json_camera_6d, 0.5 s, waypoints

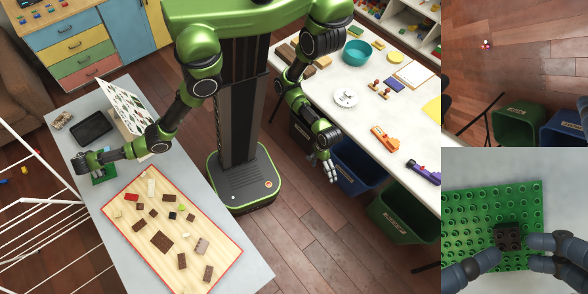R -606 118 1408, 3 46 89, 37 82 -43, 22, tips 0 -20 130, 12 19 131, -12 19 131. L 485 116 1320, 25 84 49, -31 -41 86, 126, tips 0 75 145, 12 -74 147, -12 -73 147. Base. Camera 2107, -3 -47 -88
{"right": {"position": [-0.606, 0.118, 1.408], "rotation": [0.929, -0.338, 0.148, 0.368, 0.822, -0.435], "gripper": 0.022, "thumb": [0.000, -0.020, 0.130], "index": [0.012, 0.019, 0.131], "middle": [-0.012, 0.019, 0.131]}, "left": {"position": [0.485, 0.116, 1.320], "rotation": [-0.919, 0.362, -0.157, -0.309, -0.410, 0.858], "gripper": 0.126, "thumb": [0.000, 0.075, 0.145], "index": [0.012, -0.074, 0.147], "middle": [-0.012, -0.073, 0.147]}, "base": [0.000, 0.000, 0.000]}

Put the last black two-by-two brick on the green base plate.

{"right": {"position": [-0.443, 0.183, 1.323], "rotation": [0.686, -0.653, 0.320, 0.727, 0.602, -0.331], "gripper": 0.022, "thumb": [0.000, -0.021, 0.130], "index": [0.012, 0.019, 0.131], "middle": [-0.012, 0.019, 0.130]}, "left": {"position": [0.486, 0.116, 1.321], "rotation": [-0.919, 0.362, -0.158, -0.309, -0.411, 0.857], "gripper": 0.126, "thumb": [0.000, 0.075, 0.145], "index": [0.012, -0.074, 0.147], "middle": [-0.012, -0.073, 0.147]}, "base": [0.000, 0.000, 0.000]}
